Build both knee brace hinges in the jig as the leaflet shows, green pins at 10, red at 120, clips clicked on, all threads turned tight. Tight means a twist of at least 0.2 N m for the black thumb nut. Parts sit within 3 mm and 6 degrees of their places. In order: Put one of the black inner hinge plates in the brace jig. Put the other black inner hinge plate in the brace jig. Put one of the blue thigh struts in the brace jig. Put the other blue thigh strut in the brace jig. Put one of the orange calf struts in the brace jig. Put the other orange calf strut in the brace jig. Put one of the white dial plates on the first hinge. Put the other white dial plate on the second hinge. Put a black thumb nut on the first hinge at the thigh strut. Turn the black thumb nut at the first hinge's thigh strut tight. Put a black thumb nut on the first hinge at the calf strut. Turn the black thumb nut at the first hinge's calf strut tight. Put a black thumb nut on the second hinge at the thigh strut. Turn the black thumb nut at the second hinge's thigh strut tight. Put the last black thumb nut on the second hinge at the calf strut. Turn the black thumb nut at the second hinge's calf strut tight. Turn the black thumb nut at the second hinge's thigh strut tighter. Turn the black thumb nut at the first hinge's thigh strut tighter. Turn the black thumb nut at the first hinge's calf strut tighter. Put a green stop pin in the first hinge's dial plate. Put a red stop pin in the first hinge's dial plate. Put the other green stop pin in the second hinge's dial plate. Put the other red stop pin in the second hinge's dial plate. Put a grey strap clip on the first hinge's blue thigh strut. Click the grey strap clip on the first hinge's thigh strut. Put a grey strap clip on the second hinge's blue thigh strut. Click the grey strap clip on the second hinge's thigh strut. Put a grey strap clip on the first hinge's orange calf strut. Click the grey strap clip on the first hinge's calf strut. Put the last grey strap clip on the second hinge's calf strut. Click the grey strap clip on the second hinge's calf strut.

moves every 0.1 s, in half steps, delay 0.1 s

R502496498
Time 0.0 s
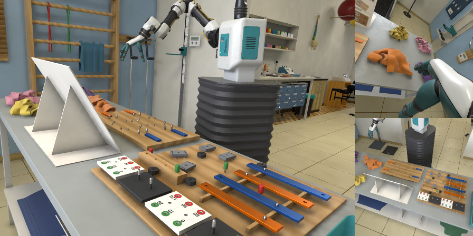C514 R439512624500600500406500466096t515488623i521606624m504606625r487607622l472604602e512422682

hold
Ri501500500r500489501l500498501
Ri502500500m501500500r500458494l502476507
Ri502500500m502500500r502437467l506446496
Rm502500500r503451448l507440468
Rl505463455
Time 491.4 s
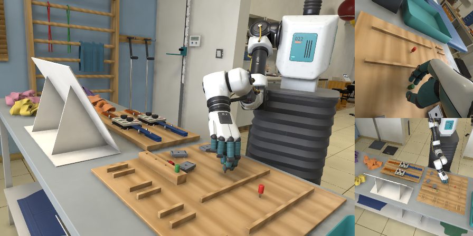C514 R538570414500600500516500401022t515528624i523565625m506565625r490540566l478539559e578536499

Rt500505500i500496500m500496500
hold
Ri500496500m500496500
Rt500504500i500495500m500496500
Rm500496500
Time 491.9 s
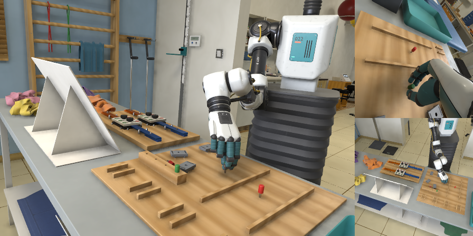C514 R538570414500600500516500401014t515533624i523561625m506561625r490540566l478539559e578536499

Rt500504500i500495500m500495500
Rt500504500i500495500m500495500
Rt500499500i500495500m500498500
Rt500502499i500499499
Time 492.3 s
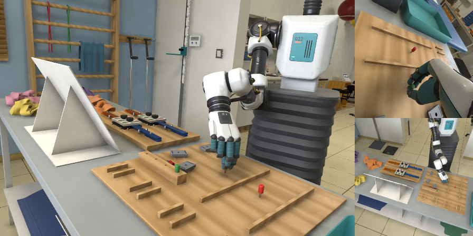C514 R538570414500600500516500401006t515536625i524556626m506557626r490540566l478539559e578536499

Rt501508498i499499499m500498499r500500498l501500499
Rt501512496i499498498m500496498r500500497l501500497
Rt501509497i499497499m500497498r500500497
Ri499495499m499496498r500500497l501500497
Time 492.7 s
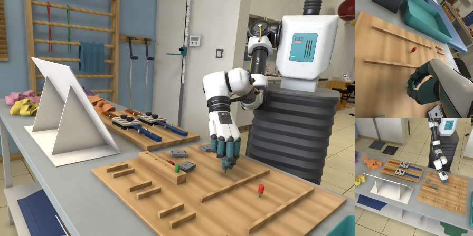C514 R538570414500600500516500401004t515537624i524556625m507556626r490540565l479539558e578536499

Rt500507498m499495498r500500497
Ri499495498r500500497l500501498
R502492502r500500497l500500498
R502482502
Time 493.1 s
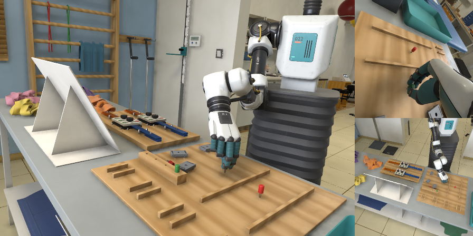C514 R538570414500600500516500401004t515537624i524555625m506555625r490540560l479540554e578536499

R502462500t501508498r500501497l500501498
R502446500
R502436500
R504440501r500501499l500501499
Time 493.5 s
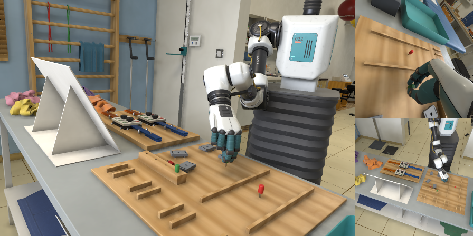C514 R538564414500600500516500401004t515537624i524555625m506555625r490541558l479541552e578535498

R504456499
hold
R502496502r499501499
hold
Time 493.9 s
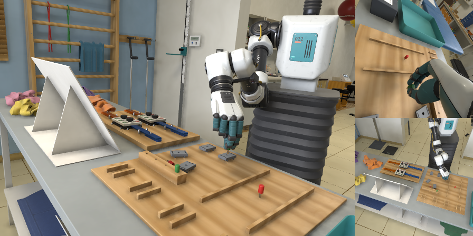C514 R538556414500600500516500401004t515537624i524555625m506555625r490542557l478542551e577533496

hold
R486486515500506500500
R467476532500512500500
R443478557500520500500
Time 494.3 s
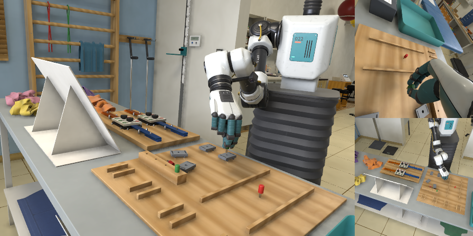C514 R536555416500600500514500401004t515537624i524555625m506555625r490542556l478542551e577534497

R430490572500524500500
R419496580500528500500
R419496578500528500500
R421496577502528500500
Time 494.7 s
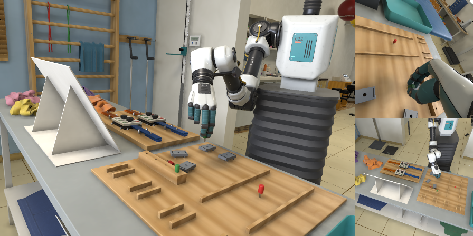C514 R522553430500600500497500400003t515537624i524555625m506555625r490542556l478542551e569538506

R423498577502526500500
R423498577500526500500
R421496577500528500500
R421496577500528500500
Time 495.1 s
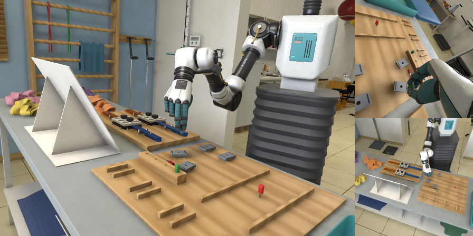C514 R503553447500600500476500403003t515537624i524555625m506555625r490542556l478542551e553541524

R421496577500528500500
R419496580500528500500
R421496579500528500500
R421496577500526502500
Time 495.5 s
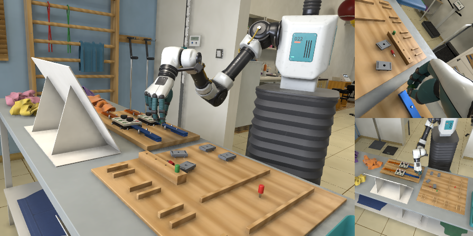C514 R487553463501600500457500410003t515537624i524555625m506555625r490542556l478542551e541538541

R423496577500526502500
R421496577500528502500
R421496579500528500500
R421496577500528500500
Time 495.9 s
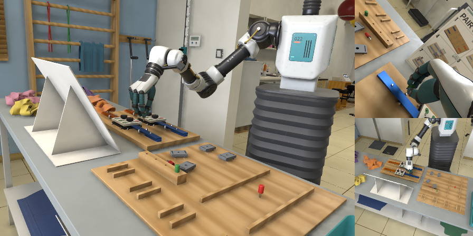C514 R473553476500600500443500418003t515537624i524555625m506555625r490542556l478542551e535533553

R421496577500528500500
R419496578500528502500
R425498577500526502500
R440508562500522502500
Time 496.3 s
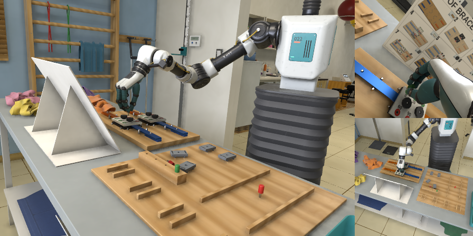C514 R456553492501600500429500430003t515537624i524555625m506555625r490542556l478542551e528524564

R459520542500516500500
R481530520t500509497r500501499
R495532507
R502522502
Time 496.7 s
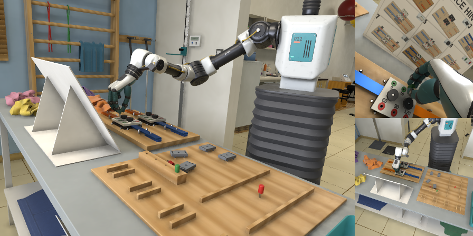C514 R448558499501600500422501437003t515537624i524555625m506556625r490543556l478542551e526521568

R502508502
R502498500500500502500
R504496499
hold
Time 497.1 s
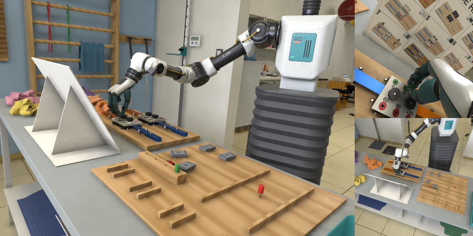C514 R448560499500600500422500437003t515537624i524555625m506556625r490543556l478542551e527523567

R504496499500500502500m500495497
R508498499501500508500t500509497i499495498
R509500496502500510500
R508504499t501510497m500495498
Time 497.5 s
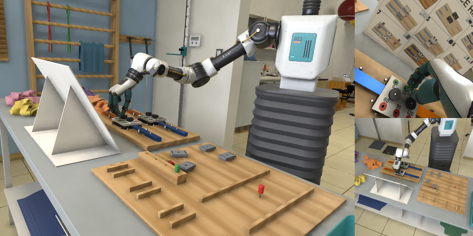C514 R449560499497600501422498437003t514537624i524555625m506555625r490543556l478542551e528523568

R504506499
R502508500
R502508500
R502508500
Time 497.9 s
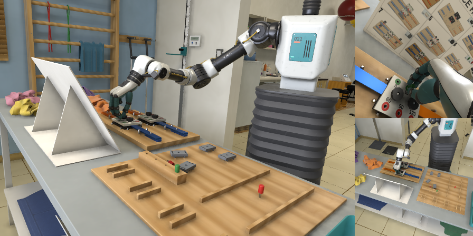C514 R449562499496600501422497437003t515537624i524555625m506556625r490543556l478542551e529525568

R502506502
hold
hold
hold
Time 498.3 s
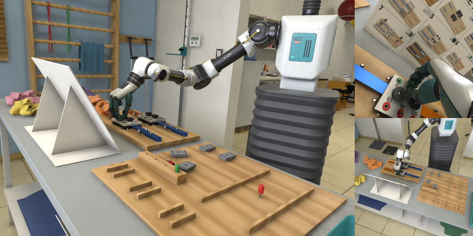C514 R449564499496600501422497437003t515537624i524555625m506556625r490543556l478542551e530526567

Rt500506498i499497499m500497498
Rt500501500i500499500m500499500
Rt500498500i500502500m500502500
Rt500496500i500504500m500504500
Rt500493500i500508500m500508500r500499502l500499502
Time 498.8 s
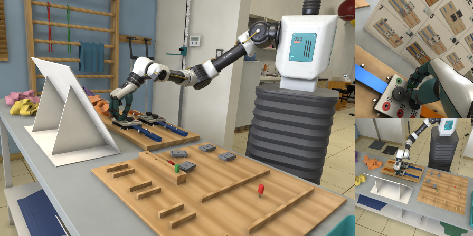C514 R449564499496600501422497437007t514536624i524557625m506557625r490543556l478542551e530526568

Rt500493500i500508500m500508500r500498504
Rt501496500i500505500m500505500r500497505l501498505
Rm500501500r500499506l500499503
R502494500l500500502
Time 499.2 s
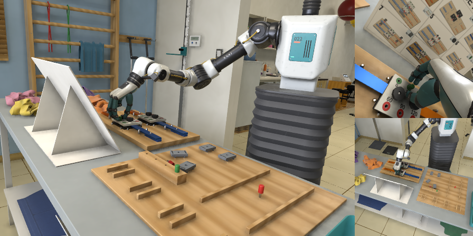C514 R449564499496600501422497437021t515529624i524565625m506565625r490540560l478540555e530526568

R502488500r500500504l500500502
R504474499t500499500r500500502
R504450497m500501500r500500502
R508446488500500498500l501500502
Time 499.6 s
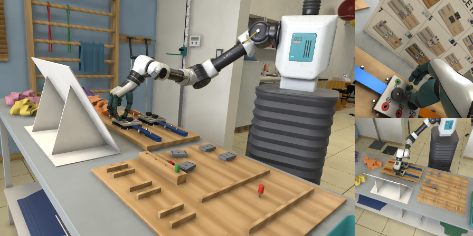C514 R449561499496600501422497437021t515529624i524565625m506565625r490540565l478540557e529525568

R519462470499500494500
R525486459499500492500
R523496461
R516496475500500498500
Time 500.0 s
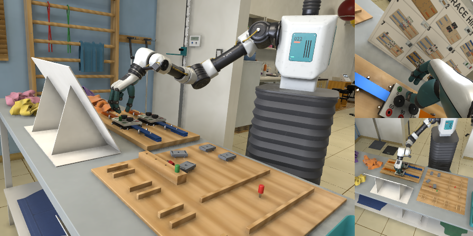C514 R452555493499600500422500437022t515528624i524565625m506566625r490540566l479540559e528524564

R510496488500500498500
R504496497
hold
hold
